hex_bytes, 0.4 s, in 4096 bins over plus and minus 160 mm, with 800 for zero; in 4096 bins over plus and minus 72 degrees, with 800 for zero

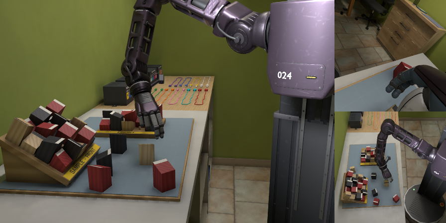R -40 291 882, 13 99 5, 29 1 -96, 51, tips 13 7 104, 20 71 105, 6 71 105, -8 33 56, -18 33 50. Base. Camera 393, -1 25 97, 100 2 0

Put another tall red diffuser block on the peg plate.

6FCD197DE8197766E15E4800800800800800800800800800800800800800800800800800800
